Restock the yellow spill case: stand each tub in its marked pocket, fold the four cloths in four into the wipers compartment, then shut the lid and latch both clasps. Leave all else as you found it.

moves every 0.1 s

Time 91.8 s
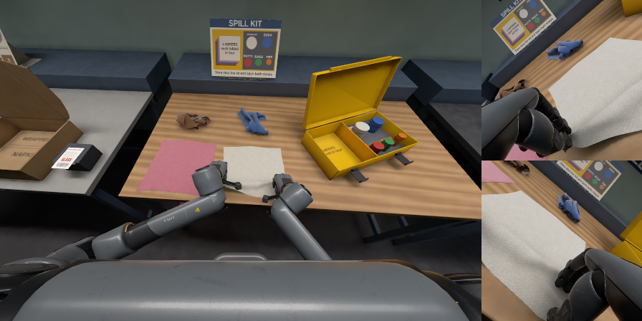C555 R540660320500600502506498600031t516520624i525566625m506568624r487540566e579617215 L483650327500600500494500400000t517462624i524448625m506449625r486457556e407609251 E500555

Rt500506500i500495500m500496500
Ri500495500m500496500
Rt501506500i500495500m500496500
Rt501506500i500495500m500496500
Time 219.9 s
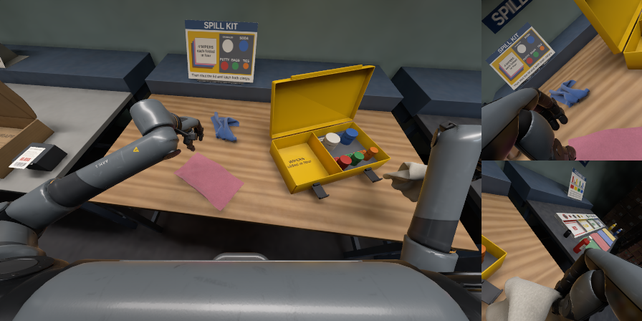C555 R651604306500600500597500526002t513532624i524549624m506552625r486543556e596612237 L460611344500600500477500403036t516479624i526428625m506427625r487459567e387583263 E500555

R517505496500512500500e499500508
R515505496500511500500
R513505497500509500500
R510503497500506499500
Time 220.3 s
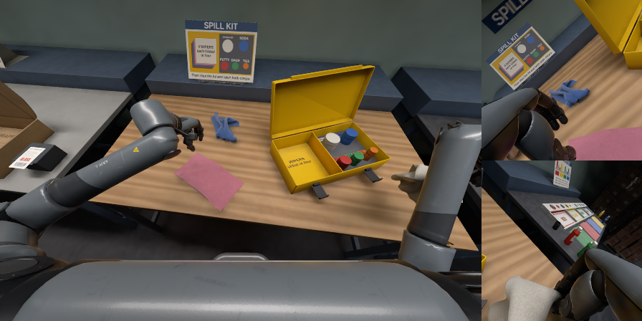C555 R658606305499600500600501509002t513532624i524549624m506552625r486543556e596611240 L460611344500600500477500403036t516479624i526428625m506427625r487459567e387583262 E500555

R507502498500504499500
hold
R500500500500501500500
hold
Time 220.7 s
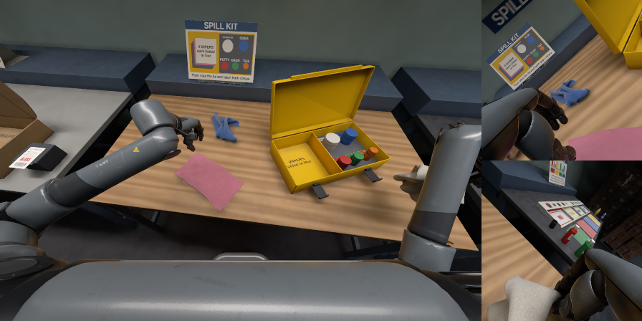C555 R659607304500600500600500506002t513532624i524549624m506552625r486543556e596611240 L460611344500600500477500403036t516479624i526428625m506427625r487459567e387583263 E500555

R500500500
hold
hold
hold
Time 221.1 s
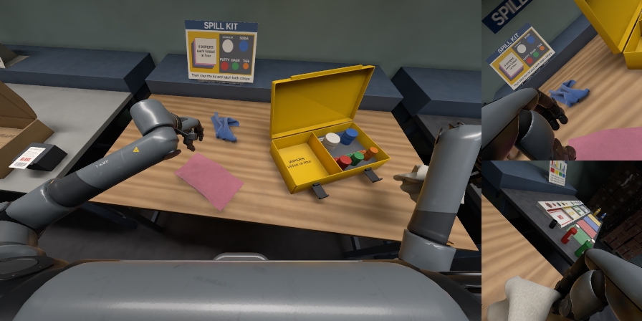C555 R659607304500600500600500506002t513532624i524549624m506552625r486543556e596611240 L460611344500600500477500403036t516479624i526428625m506427625r487459567e387583263 E500555

R499505499
R499511499
R498518499
R497523498
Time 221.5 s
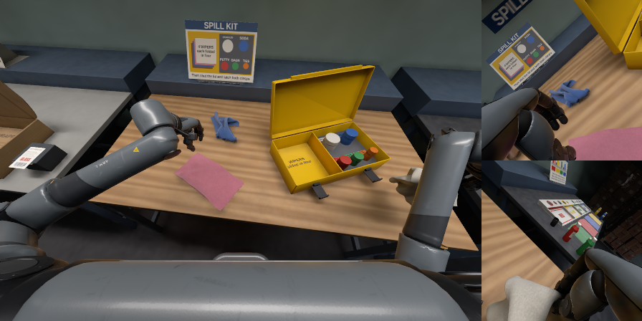C555 R658612304500600500600500506002t513532624i524549624m506552625r486543556e594612238 L460611344500600500477500403036t516479624i526428625m506427625r487459567e387583263 E500555

R496526497
R493526497500500499500
R488523498500500498500
R483520499500500498500
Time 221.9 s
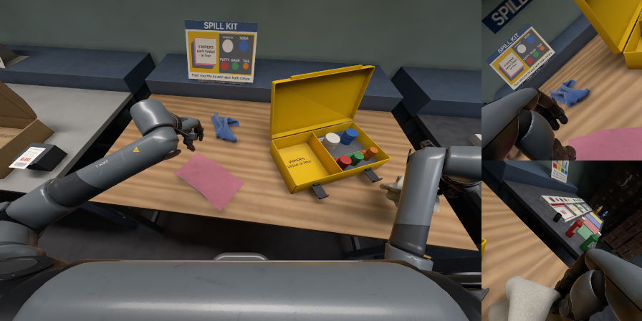C555 R655622303501600500600499506002t513532624i524549624m506552625r486543556e588616233 L460611344500600500477500403036t516479624i526428625m506427625r487459567e387583263 E500555

R481519499500500498500
R480519499500500497500e485505484
R480519498500500497500e485505484
R480519498500500498500e484504485
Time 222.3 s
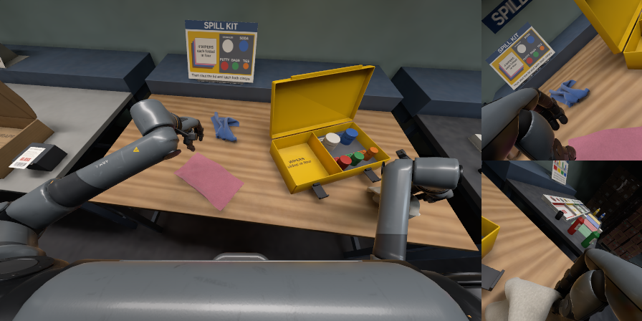C555 R646631302506600500600494506002t513532624i524549624m506552625r486543556e581618227 L460611344500600500477500403036t516479624i526428625m506427625r487459567e387583263 E500555

R480519499501500498500e484504487
R480519499501500498500e484503487
R480519498500500497500e486502487
R480518499500500497500e492499484
